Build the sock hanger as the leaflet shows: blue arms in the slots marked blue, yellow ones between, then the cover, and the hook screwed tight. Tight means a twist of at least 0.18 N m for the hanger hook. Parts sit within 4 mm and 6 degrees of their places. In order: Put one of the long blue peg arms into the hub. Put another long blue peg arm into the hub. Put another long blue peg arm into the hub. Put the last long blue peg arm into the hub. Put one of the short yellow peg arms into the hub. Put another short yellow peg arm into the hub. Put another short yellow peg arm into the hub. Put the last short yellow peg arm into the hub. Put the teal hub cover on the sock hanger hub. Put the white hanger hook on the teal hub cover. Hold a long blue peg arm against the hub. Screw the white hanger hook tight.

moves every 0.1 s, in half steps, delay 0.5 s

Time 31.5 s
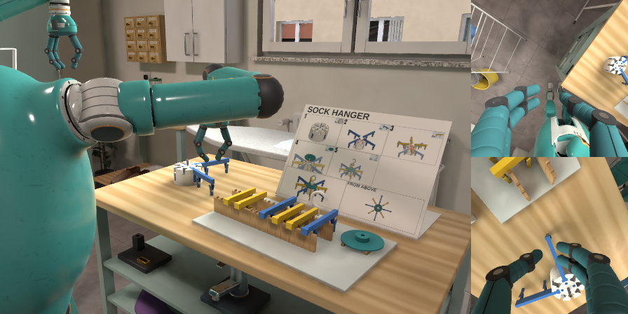C516 R483577521494600496403493477020t500481645i512518647m488518647e513524457 L363511562501600500599500485030t500524646i512477647m488477647e308486523

R572498397501552498500e440414426
R574498398501552498500
R568500403502550501500
R560504415502542501500
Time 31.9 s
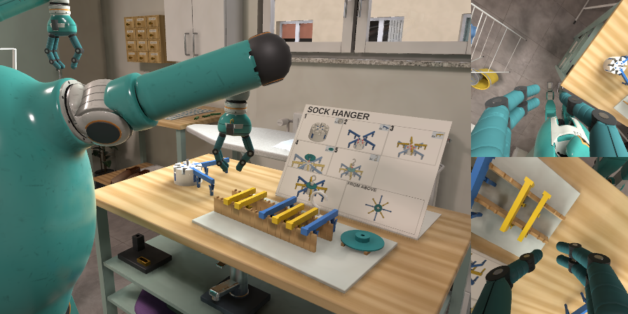C516 R498577498494600500402494517020t500481645i512519647m488518647e512503429 L363511562501600500599500485030t500524646i512477647m488477647e308486523

R542520439500530500500
R524534466500518500500
R510536485
R502528497
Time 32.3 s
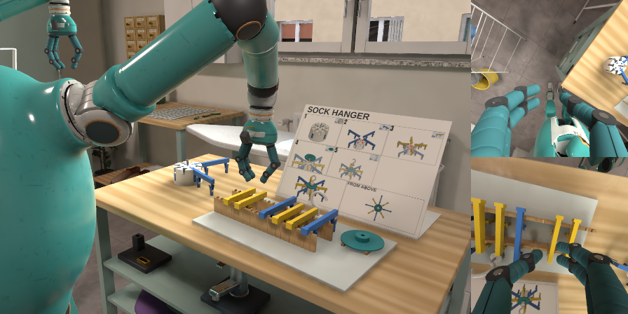C516 R514577476495600503416494553020t500481645i512519647m488518647e500483413 L363511562501600500599500485030t500524646i512477647m488477647e308486524

hold
R500504500
R500500500
hold
